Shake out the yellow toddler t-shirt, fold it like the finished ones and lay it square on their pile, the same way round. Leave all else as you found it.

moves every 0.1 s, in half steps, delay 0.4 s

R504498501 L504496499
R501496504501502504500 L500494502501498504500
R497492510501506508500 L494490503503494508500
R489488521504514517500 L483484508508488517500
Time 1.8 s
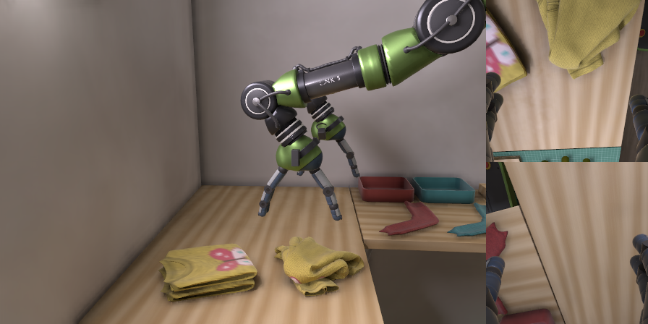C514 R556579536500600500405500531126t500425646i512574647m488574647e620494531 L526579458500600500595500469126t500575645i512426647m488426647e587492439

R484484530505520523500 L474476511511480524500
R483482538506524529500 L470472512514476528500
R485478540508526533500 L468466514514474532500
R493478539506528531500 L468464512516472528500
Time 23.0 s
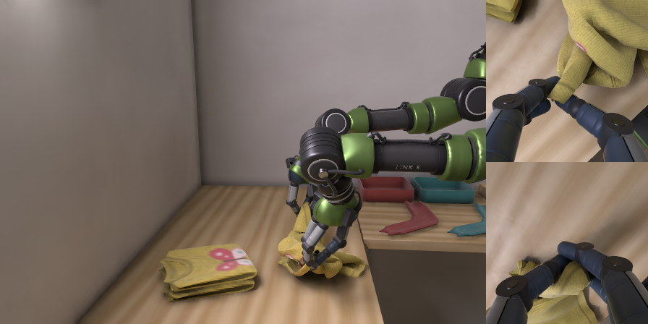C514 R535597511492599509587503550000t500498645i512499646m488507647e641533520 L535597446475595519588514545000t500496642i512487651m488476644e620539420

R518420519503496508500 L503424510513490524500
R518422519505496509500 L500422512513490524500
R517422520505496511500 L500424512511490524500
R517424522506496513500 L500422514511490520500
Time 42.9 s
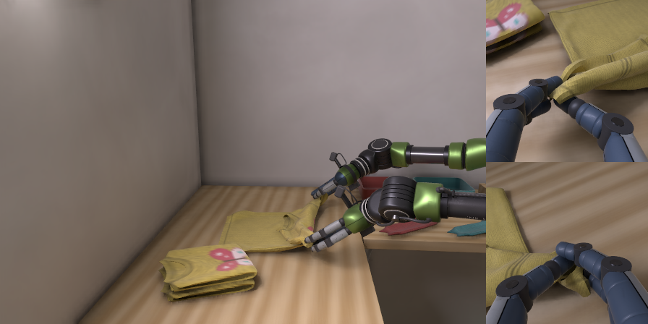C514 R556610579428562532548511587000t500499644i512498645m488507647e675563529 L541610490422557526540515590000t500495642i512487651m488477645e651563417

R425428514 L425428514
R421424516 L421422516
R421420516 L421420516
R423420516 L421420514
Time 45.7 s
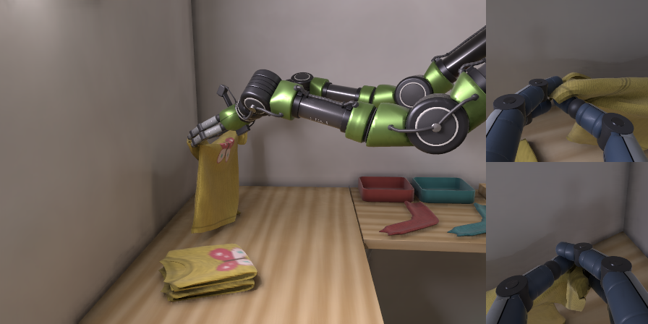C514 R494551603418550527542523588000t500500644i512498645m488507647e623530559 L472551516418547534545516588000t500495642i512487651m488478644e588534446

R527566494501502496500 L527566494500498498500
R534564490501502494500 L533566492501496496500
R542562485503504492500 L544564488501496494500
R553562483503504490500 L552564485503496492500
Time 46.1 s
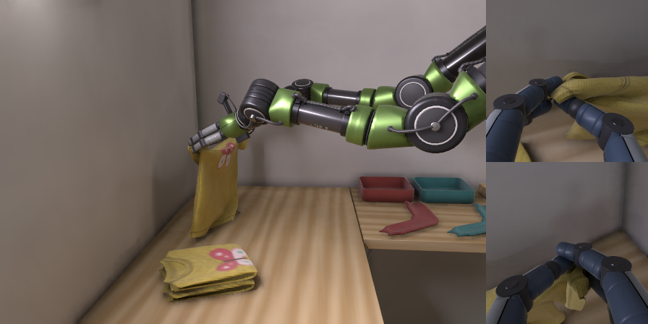C514 R496558604417550527542523588000t500500644i512498645m488507647e624531560 L473558517419547535546515587000t500495642i512487651m488477644e589535446

R563562480503504490500 L563562482503496492500
R569562479503504490500 L569564479501496492500
R576564476503504490500 L576564478501496492500
R578562476503504490500 L578564476501494492500
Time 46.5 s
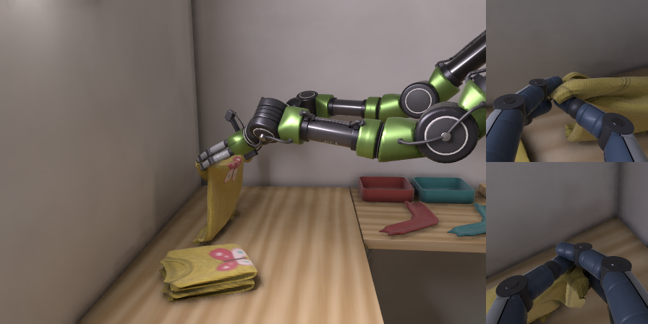C514 R501568603419552528544521587000t500500644i512498645m488507647e627535558 L477567516419549534545514588000t500495642i512487651m488477644e593539445

R582562475501504490500 L580562474501494492500
R582560475501504490500 L582560475501494492500
R580558474501504490500 L582558477501496492500
R578554476503504490500 L578556478503496492500
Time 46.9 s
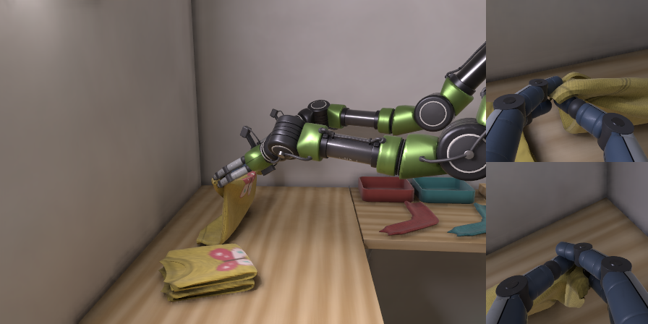C514 R513579600423556531547516587000t500500644i512498645m488507647e638546552 L490579512421552532544511589000t500495642i512487651m488477644e604548440

R574552478503504492500 L574552478503496492500
R569550479503502492500 L569550479
R565548480503502492500 L567548481501498494500
R563544480 L565548480501498496500
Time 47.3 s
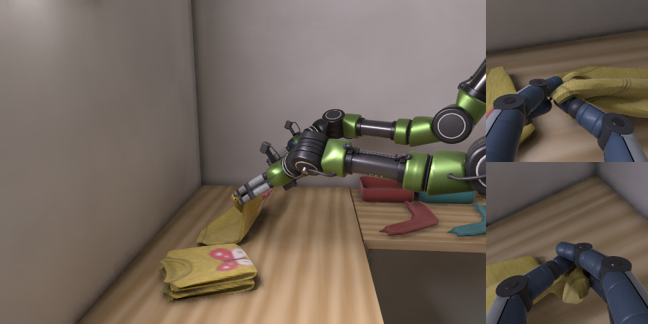C514 R524588596427560533550514586000t500500644i512498645m488507647e646551547 L501588509422555530542509590000t500495642i512487651m488477644e613553437

R563544482501502494500 L563544482501498496500
R563544482501502494500 L563544482501498496500
R563542482501500494500 L563540482503498496500
R563540482503500494500 L563540482503498496500
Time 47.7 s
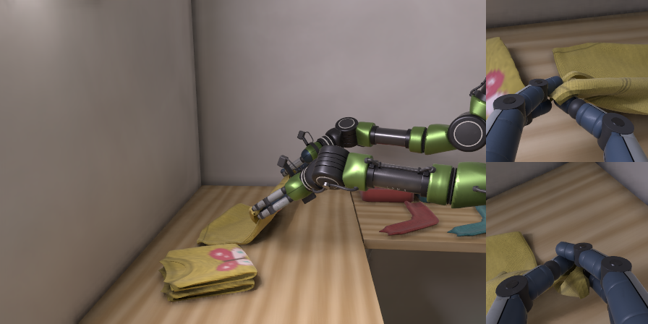C514 R535596593430562535551510585000t500500644i512498645m488507647e655556542 L511596506424558530540507591000t500495642i512487651m488477644e622558433

R561538482503500494500 L561540482503498496500
R561536482503500494500 L561538482501498496500
R561536482501502494500 L561536482501498496500
R559534484501502494500 L559532484
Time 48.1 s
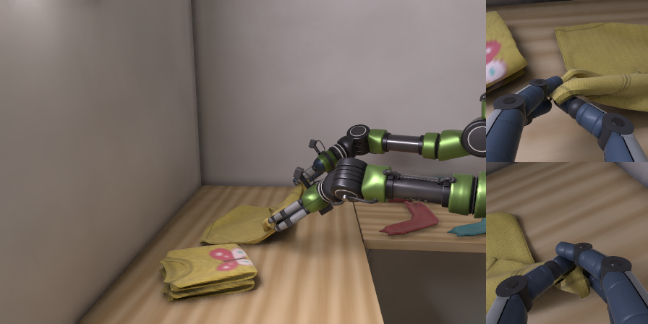C514 R545603591432564535552508585000t500500644i512498645m488507647e662559538 L521603504425559529540505592000t500495642i512487651m488477644e630560429

R550526485 L550528485503498496500
R540520487501500496500 L540522487
R525512491 L525512491
hold
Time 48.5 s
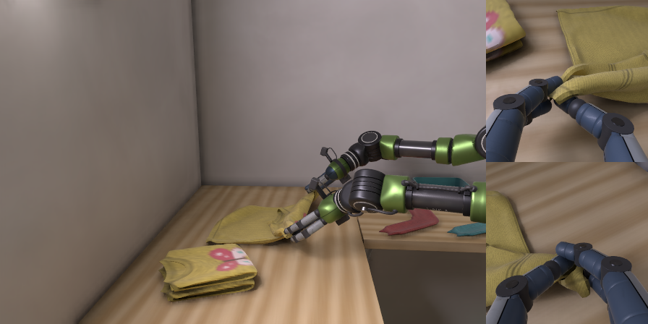C514 R554609588434566536553506585000t500500644i512498645m488507647e669561534 L531609501426560529539504592000t500495642i512487651m488477644e638562425

L506502499
hold
hold
hold
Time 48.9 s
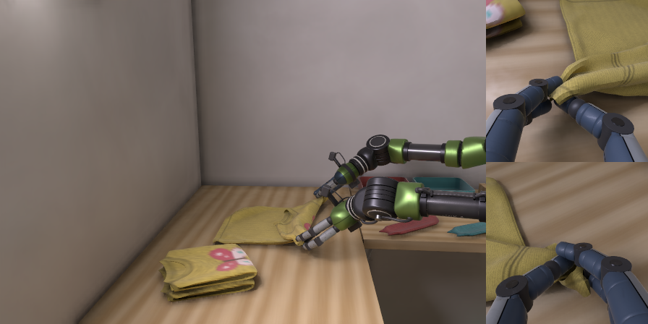C514 R560613587435567537553505585000t500500644i512498645m488507647e674562530 L537612499426561529538502592000t500495642i512487651m488477644e643563422

R504498501 L501498496
R504498503t500517489i500490493m500483491 L501498494t500500499i500517492m500498501
R505500505t500493499i500512500m500504498 L499498492t500519504i500498496m500494502
R505500507t500471502i500530502m500520500 L499498492t500532504i500482496m500490502
R505498507t500471502m500520500 L499498490t500536503i500481496
R505498507t500468502i500526502m500526500 L499498490t500527500i500479498
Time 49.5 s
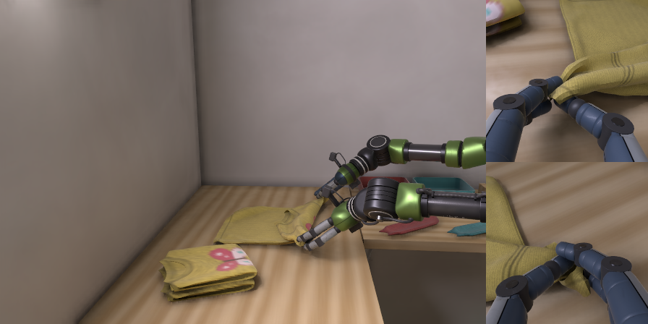C514 R560613587435567537553505585000t500500644i512498645m488507647e674562530 L537613499426561529538502592000t500495642i512487651m488477644e644563422

R505498507t500485500i500515500m500514500 L499500490t500513499i500489499
R505498507t500494500i500508500 L499500492t500504500i500495500
R505498507 L499500492i500499500
R505498507 L501498492
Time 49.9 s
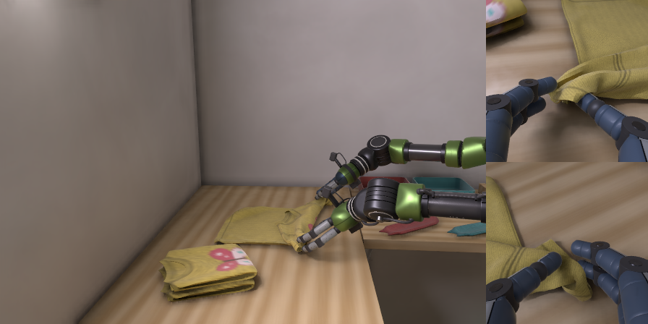C514 R561613588435567537553505585022t500479645i512518646m488519647e674562530 L537613498426561529538502592032t500522646i512477647m488470646e644563422

R505498507 L501498490
R503498506 L501498490
R503498506 L499498490
R503498506 L499498492
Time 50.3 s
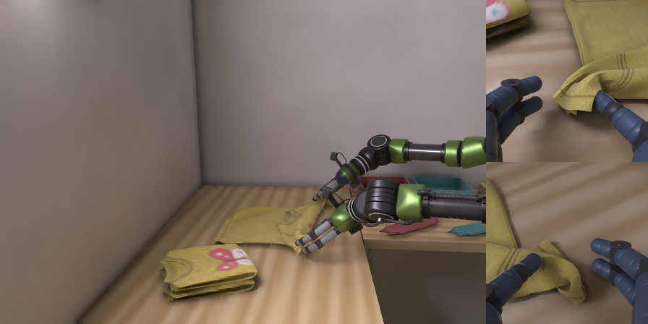C514 R562613589435567537553505585050t500465646i512533647m488533647e674562531 L536613497426561529538502592050t500534645i512467646m488468646e644563421

R503498504 L499498494
hold
hold
hold
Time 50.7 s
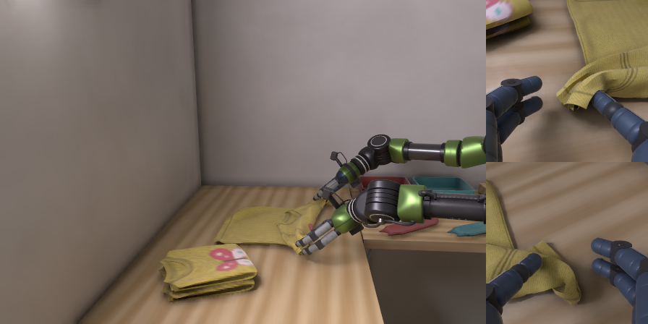C514 R562613590435567537553505585050t500466646i512533647m488533647e674562531 L536613496426561529538502592050t500534645i512467646m488468646e645563421

R508494499 L505498495
R512492500 L510496489
R522486501 L517492480
R528482502 L522490475
R532482500 L524490469
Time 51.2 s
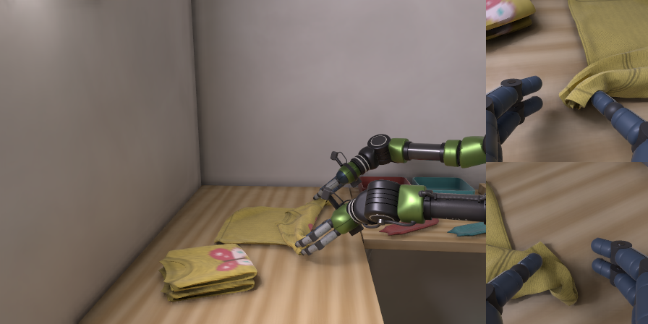C514 R562613591435567537553505585050t500466646i512533647m488533647e674562531 L536613495426561529538502592050t500534645i512467646m488468646e645563421

R534480503 L527490467
R534480503 L527490467
R534480503 L526490469
R528482502 L522490473
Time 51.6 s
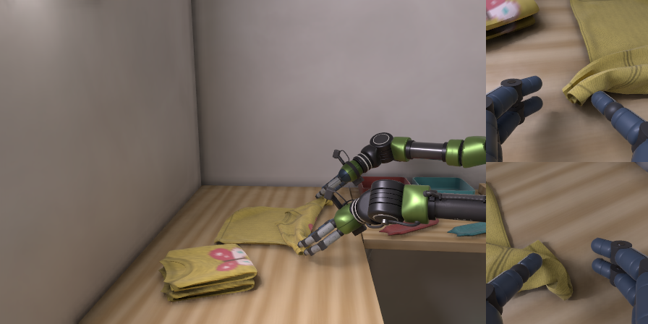C514 R565611591435567537553505585050t500466646i512533647m488533647e676563530 L538612492426561529538502592050t500534645i512467646m488468646e648563419

R522484501 L519494478
R514490502 L512494485
hold
R504498499
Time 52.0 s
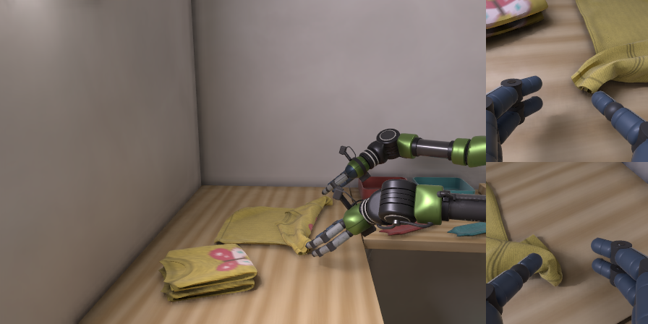C514 R570608592435567537553505585050t500466646i512533647m488533647e679563528 L542610487426561529538502592050t500534645i512467646m488468646e653563416

hold
R502498498
hold
R500494498t500496500i500504500m500504500 L502496500t500504500i500496500m500495500
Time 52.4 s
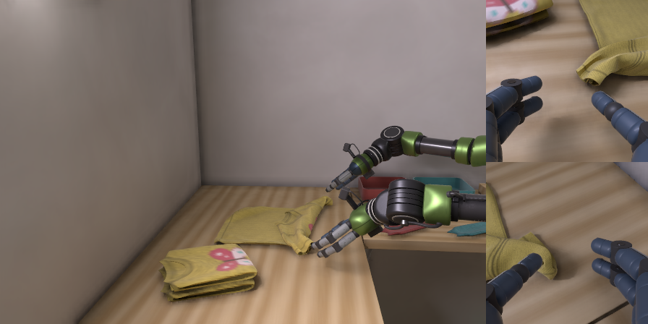C514 R572607592435567537553505585050t500466646i512533647m488533647e680563527 L544610485426561529538502592050t500534645i512467646m488468646e655563415

R496482497500496498500t500488500i500513500m500512500 L497482504498498498500t500513500i500488500m500487500
R490464497501492496500t500480500i500521500m500520500 L493464509499496494500t500521500i500480500m500479500
R481438493499488492500t500475500i500526500m500526500 L485436518497494490500t500526500i500474500m500474500
R473418490500484488500t500480500 L480416528498492486500m500480500
R463406487498480486500i500512499 L475404535498490486500
R458406484498478484500 L472402541498490484500
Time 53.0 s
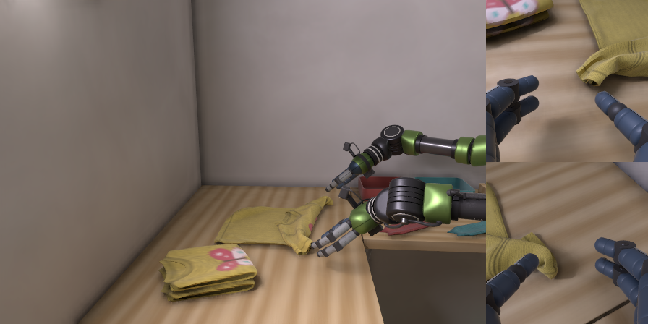C514 R572605592435567536552504586070t500456646i512543647m488543647e680563527 L544608486427562528537502593071t500545646i512457647m488457647e655563415

R452410480498480486500 L470406544498492484500
R447414477500482488500m500501500 L467408550498492484500
R441418474500486488500 L465412554500494484500
R434420469502486488500 L462414559500494484500
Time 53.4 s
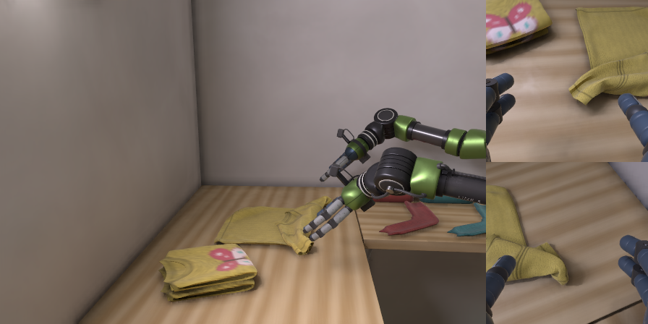C514 R568594590437571530545502589108t500437646i512562647m488562647e676563531 L541596490430567524534501594108t500563646i512438647m488438647e650563418

R428426464502486488500 L459418563500494484500
R420428461501486490500 L457422569500494486500
R415434458499486490500 L456426575500494486500
R413436458499488490500 L453430577500494486500
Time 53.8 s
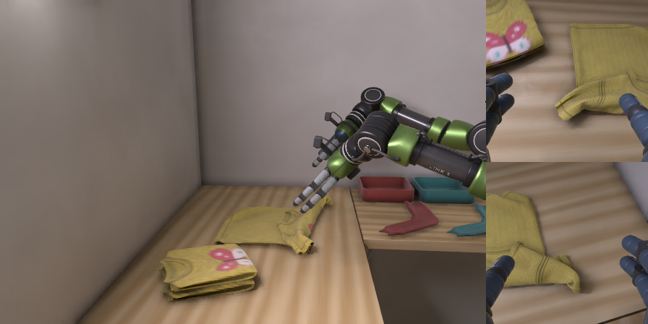C514 R559581587440576524536499593110t500436646i512563646m488563647e666560537 L535582498435573521530499595109t500564646i512438647m488437647e639562424

R423448459499490490500 L460440571500496486500
R436460467501492492500 L468454556
R459474476501494496500 L481470536501498494500
hold
